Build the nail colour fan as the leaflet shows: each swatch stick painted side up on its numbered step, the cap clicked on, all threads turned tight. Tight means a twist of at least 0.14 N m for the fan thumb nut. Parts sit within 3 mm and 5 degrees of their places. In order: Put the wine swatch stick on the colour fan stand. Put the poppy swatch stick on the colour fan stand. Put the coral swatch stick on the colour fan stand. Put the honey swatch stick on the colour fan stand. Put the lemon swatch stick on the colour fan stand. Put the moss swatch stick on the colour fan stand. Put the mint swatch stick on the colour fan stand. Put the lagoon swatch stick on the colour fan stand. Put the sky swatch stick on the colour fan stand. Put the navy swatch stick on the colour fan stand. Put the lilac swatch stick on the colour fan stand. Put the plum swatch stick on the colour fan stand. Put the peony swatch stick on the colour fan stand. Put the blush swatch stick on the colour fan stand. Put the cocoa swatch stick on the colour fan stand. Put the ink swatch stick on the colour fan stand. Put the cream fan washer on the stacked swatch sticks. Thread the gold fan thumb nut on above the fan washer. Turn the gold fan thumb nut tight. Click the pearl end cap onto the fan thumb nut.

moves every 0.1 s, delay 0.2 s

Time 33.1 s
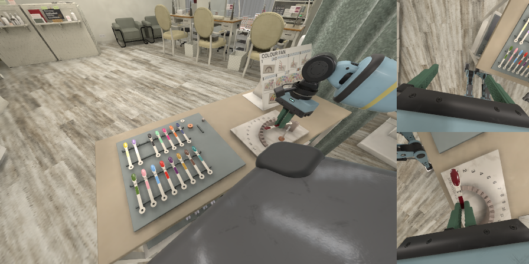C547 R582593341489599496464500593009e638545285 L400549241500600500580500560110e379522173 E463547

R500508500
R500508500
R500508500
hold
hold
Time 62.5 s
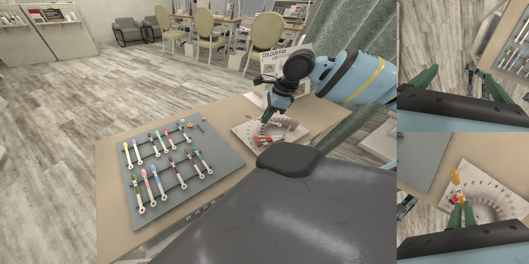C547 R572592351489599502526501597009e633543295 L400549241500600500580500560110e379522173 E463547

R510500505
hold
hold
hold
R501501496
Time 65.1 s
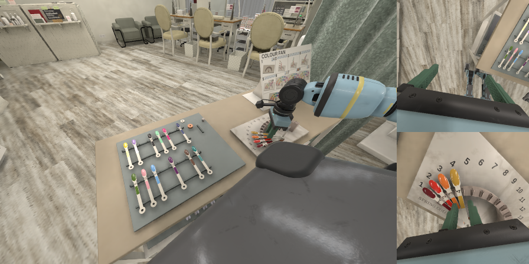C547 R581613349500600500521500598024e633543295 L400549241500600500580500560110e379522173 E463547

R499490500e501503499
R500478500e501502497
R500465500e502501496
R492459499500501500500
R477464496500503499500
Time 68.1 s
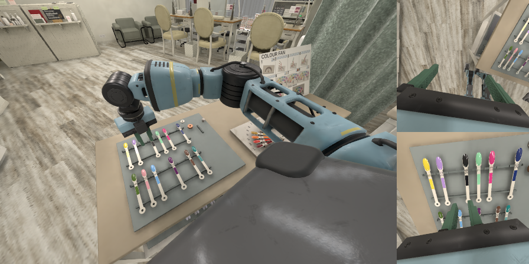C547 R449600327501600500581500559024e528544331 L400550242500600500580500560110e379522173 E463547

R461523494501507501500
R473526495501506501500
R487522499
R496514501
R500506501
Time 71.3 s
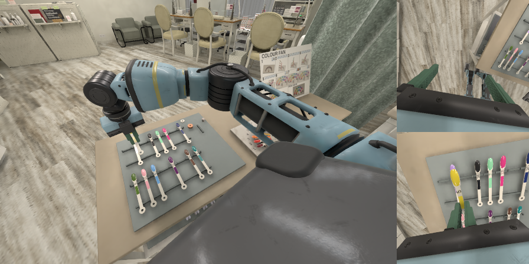C547 R447597329498600502582501558009e528543331 L400550242500600500580500561110e379522173 E463547

R554496512500494500500
R554497512500493500500
R554498512500493500500e554498505
R554498512500494500500e556497501
R553497512500494501500e556498497
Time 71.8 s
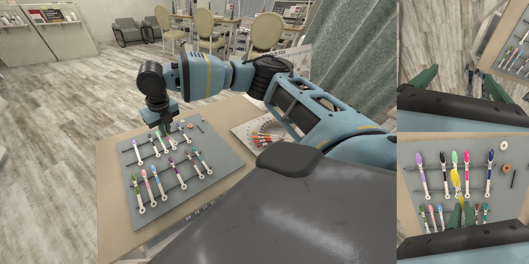C547 R476594335496600503574501567009e558542338 L400550242500600500580500561110e379522173 E463547

R553497512500494501500
R553496511501494500500
R553497511501493500500
R552497512500493500500
R552497512500494500500
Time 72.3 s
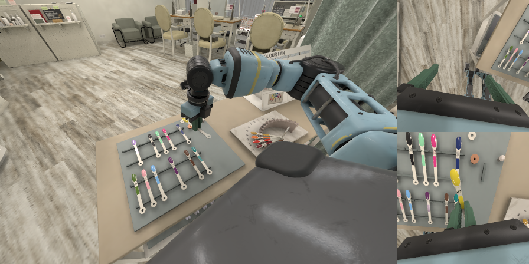C547 R505593341494600504566501575009e587543333 L400551242500600500580500560110e379522173 E463547

R553498511500494501500
R553499511500494501500
R553499511500494501500
R553499512500494500500
R552501512501494500500
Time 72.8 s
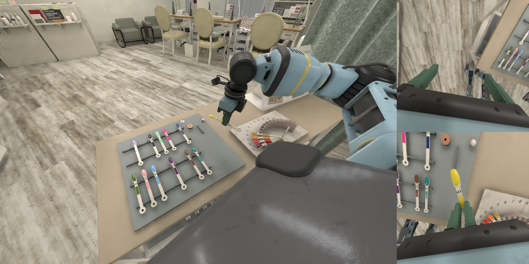C547 R534592347492600504556501583009e613543319 L400551242500600500580500561110e379522173 E463547

R552502511501494501500e530502468
R553502511500494501500e528504468
R552501511500494501500e523504471
R549501511501494501500e519502474
R546502510501494500500
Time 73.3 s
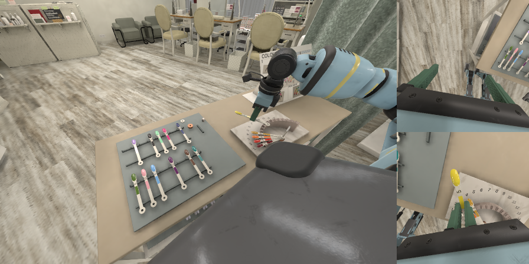C547 R563591353490599504546501589009e629542301 L400549241500600500580500561110e379522173 E463547

R534502508500496500500
R521501505
R509500502
R502500500
R500500500
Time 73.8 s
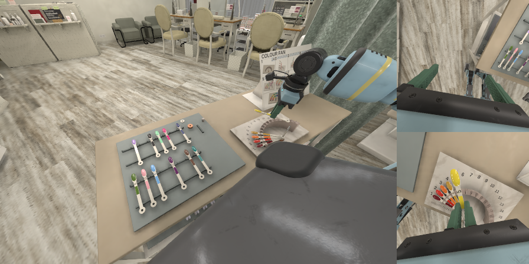C547 R582592357489599504540501592009e634543294 L400549241500600500580500560110e379522173 E463547

hold
hold
R500501497
R501502493
R502504489
R502505487
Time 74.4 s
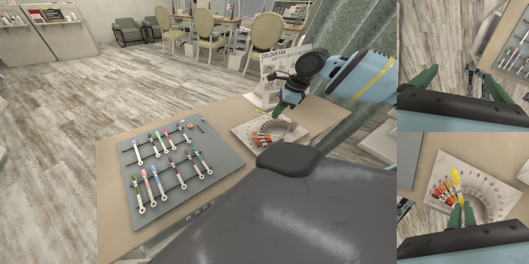C547 R582592356489599504540500592009e634543293 L400549241500600500580500561110e379522173 E463547

R501506491
R500507497
R501510499
R501513499
R501519500500500499500
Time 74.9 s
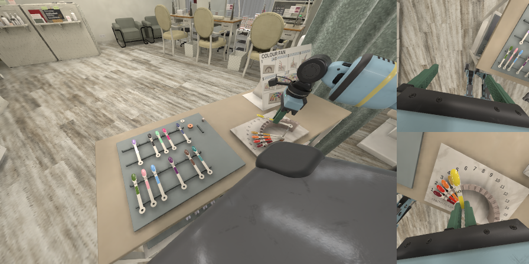C547 R582596352489599504540500592009e636543290 L400549241500600500580500560110e379522173 E463547

R500524501499500497500e497503507
R500527500498500495500
R500527500498500494500
R500521500498500494500
R500513500498500495500
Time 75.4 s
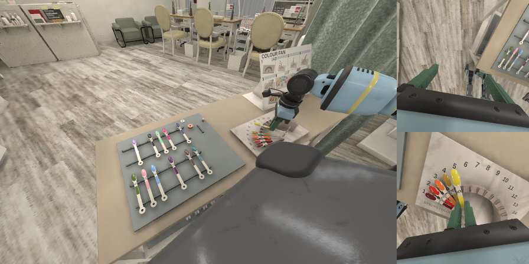C547 R582609352496600502540500592009e634543293 L400550242500600500580500560110e379522173 E463547

R500506500
hold
hold
R500500500500500500515
hold
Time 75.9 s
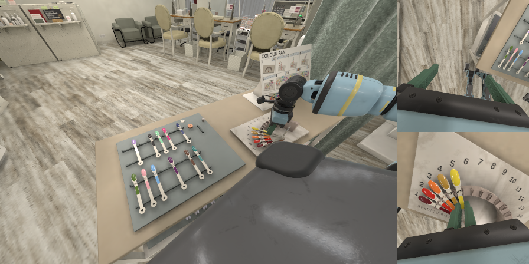C547 R582613352500600500540500592009e632543296 L400550242500600500580500560110e379522173 E463547

hold
hold
R500499500
R500493501
R500484501
R499470500
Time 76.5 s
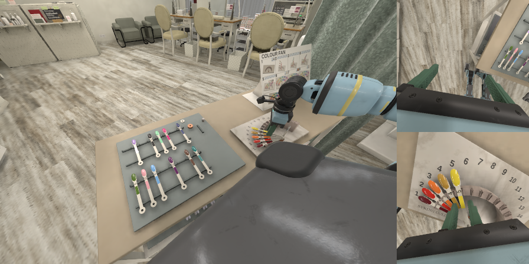C547 R582613352500600500540500592024e633543296 L400550242500600500580500561110e379522173 E463547

R496459498
R483462492500502499500
R468472485500504499500
R457487479500505500500
R453498477500506500500
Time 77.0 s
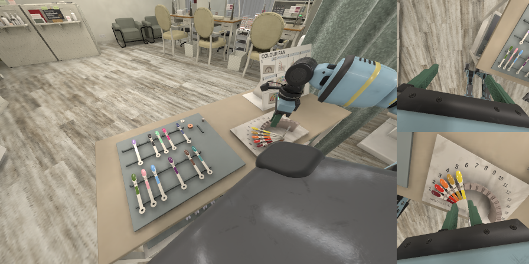C547 R577595350500600500542499591024e632542297 L400550242500600500580500561110e379522173 E463547

R452503476500507500500
R452503476500507500500
R451503476500507500500
R451503476500507500500
R452503476500507501500e466500532
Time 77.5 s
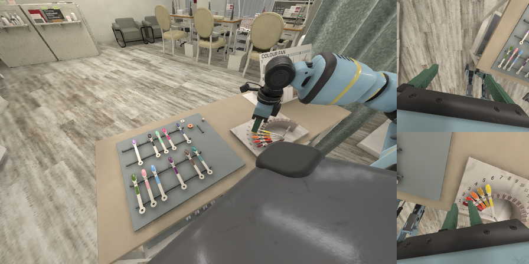C547 R554594339501600501551499586024e624543308 L400550242500600500580500560110e379522173 E463547

R452503477500507501500e462498531
R452502477500507500500e457498531
R452503476500507500500
R451503476500507501500
R452503477500507501500
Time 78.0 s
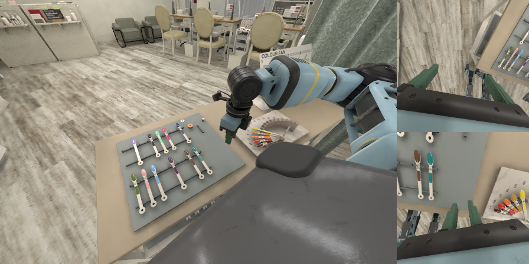C547 R525596324501600500563499578024e598543329 L400549241500600500580500561110e379522173 E463547

R451503476500507500500e444500519
R452503476500507500500e443498514
R451502476501507501500
R451502477501507501500
R451503476500507501500
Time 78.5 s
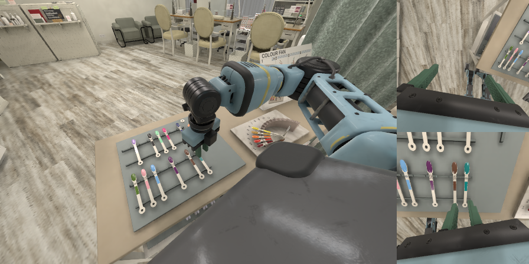C547 R498597311501600500573500568024e567543337 L400549241500600500580500560110e379522173 E463547

R452503476500507501500
R452503476500506501500e446501491
R452504476500506500500e447499487
R452508476500507500500e449502484
R454513477500507501500
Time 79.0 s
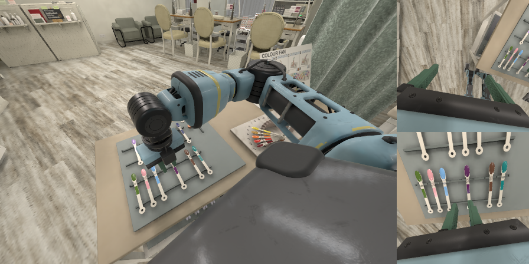C547 R474598299500600500580500559024e542544336 L400549241500600500580500561110e379522173 E463547

R460521481501506501500
R468526485501506501500
R481525490
R492519497
R498510500
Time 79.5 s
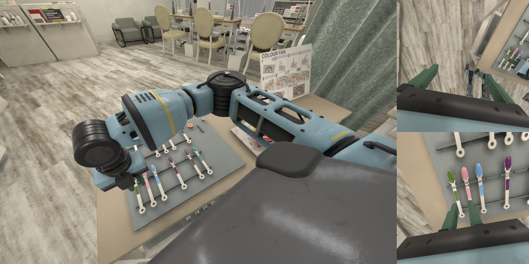C547 R450608287501600500588499548024e516550325 L400549241500600500580500561110e379522173 E463547

hold
hold
hold
R501506501
R502511500
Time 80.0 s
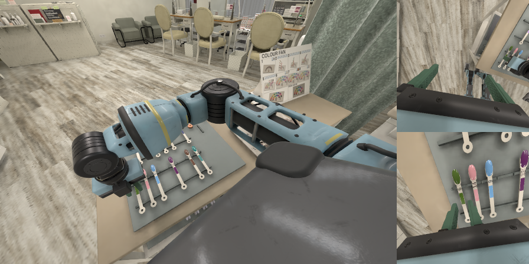C547 R449612287500600500588500548024e516552324 L400549241500600500580500560110e379522173 E463547

R501512500
R500510500
R500507500
R500504500
hold
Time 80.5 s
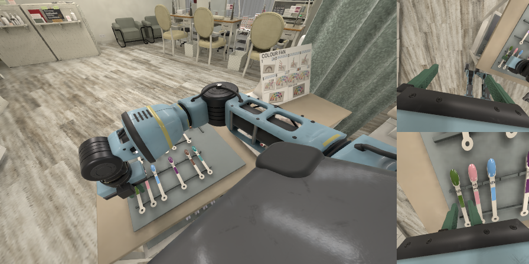C547 R449617287500600500588500548024e516555324 L400549241500600500580500560110e379522173 E463547

hold
R500500500500500500476
Re500496500
hold
hold
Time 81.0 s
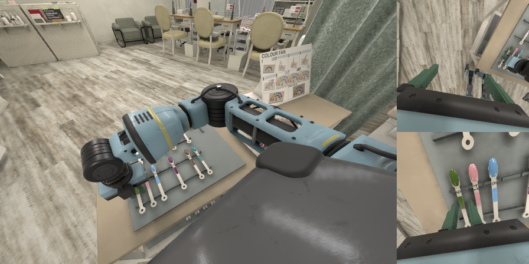C547 R449618287500600500588500548017e516555324 L400549241500600500580500560110e379522173 E463547

hold
hold
R500493500
R501484500
R505472503500499500500
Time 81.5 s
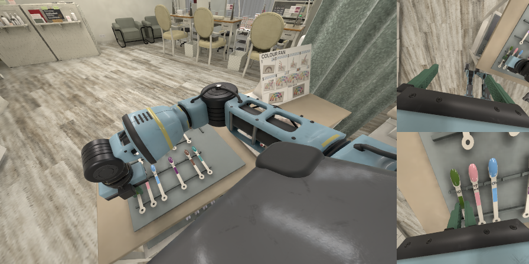C547 R449617287500600500588500548009e516554324 L400550242500600500580500560110e379522173 E463547

R511462507500498500500
R522462513500496500500
R533469518501496500500e533480518
R541478522501496500500e542485519
R544486524500495500500e548491518
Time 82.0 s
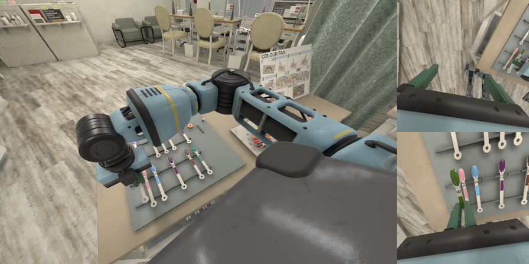C547 R459600292499600501585500552009e526545330 L400550242500600500580500560110e379522173 E463547

R546492525500495500500e551495515
R546495525501496500500e554498512
R546496526501496500500e556498508
R547497525500496500500e559498504
R547497525500496500500
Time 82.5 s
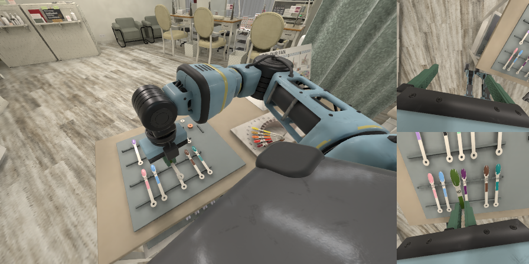C547 R484595306497600503580501560009e554542338 L400549242500600500580500561110e379522173 E463547

R546496525501495500500
R546497525501495500500
R546497525500496500500
R547496525500496500500
R547496525501496501500
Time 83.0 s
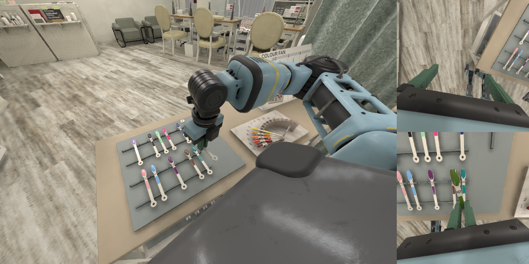C547 R509593319496600503575501566009e586542334 L400550241500600500580500560110e379522173 E463547

R546497525501495501500
R546497525501495500500
R546498525501496500500
R546499526500496500500
R546500525500496500500
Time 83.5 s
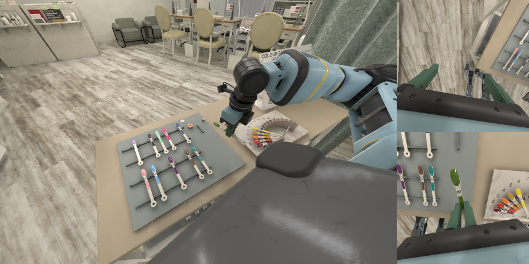C547 R532591332494600505569501572009e609543322 L400550241500600500580500560110e379522173 E463547

R545500525501496501500
R545500525501495501500
R546501525501495501500e521502474
R547502525501496500500e518504477
R545502525501496500500e513503480
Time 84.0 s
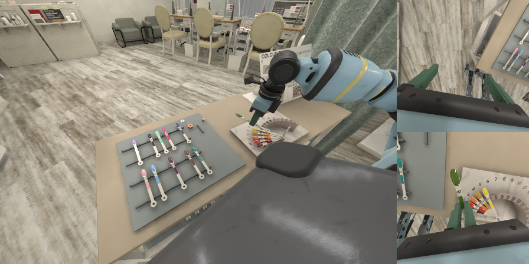C547 R560591347492599506562501578009e629542302 L400549241500600500580500560110e379522173 E463547

R543502524501495501500e510501484
R540503522501496501500
R529501516501498500500
R518501509
R508500504
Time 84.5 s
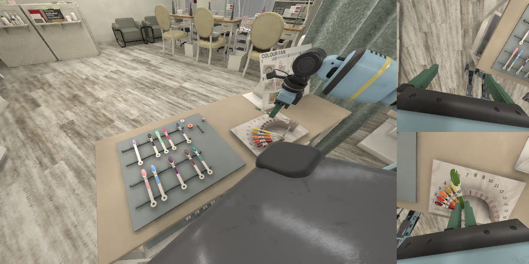C547 R582592359490599507557501582009e633543294 L400549241500600500580500560110e379522173 E463547

R502500502
hold
hold
R499501496
R499502492
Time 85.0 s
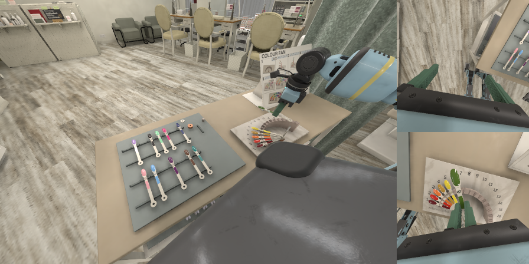C547 R584592360490599507557500582009e634543294 L400549241500600500580500561110e379522173 E463547

R499503488500499500500
R499504487
R500506491
R500507496
R501509499
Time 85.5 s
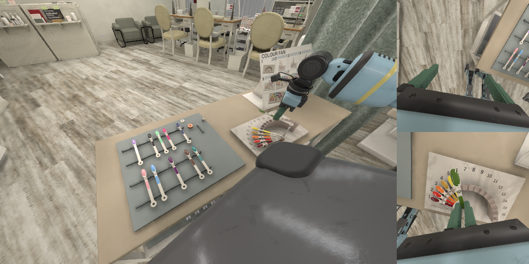C547 R584594355490599507556500583009e636543290 L400549241500600500580500560110e379522173 E463547

R501512499
R501517500
R500522500
R500526500498500497500
R500526500496500495500e494503513
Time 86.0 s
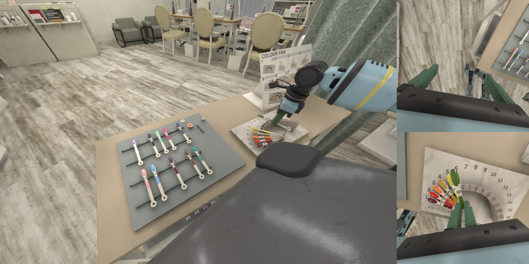C547 R584602354490599507556500583009e636542290 L400549241500600500580500560110e379522173 E463547

R500521500496500494500
R500514500496500494500
R500507500497500496500
R500502500
hold
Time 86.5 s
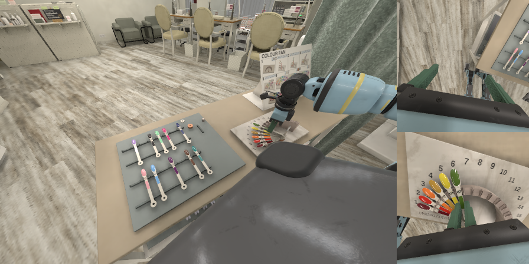C547 R584612355500600500556501583009e632543297 L400549241500600500580500561110e379522173 E463547

hold
R500500500500500499515
hold
hold
hold
R500497500
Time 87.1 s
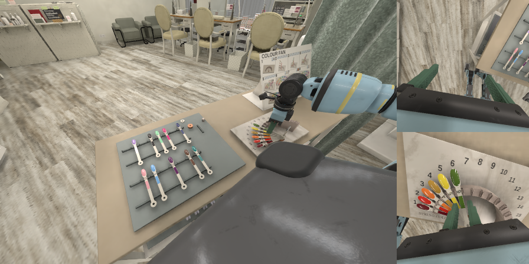C547 R584612355501600500556500583024e632543297 L400549241500600500580500560110e379522173 E463547

R500490500
R499477500
R499463500
R489460499500501500500
R471469498500502500500
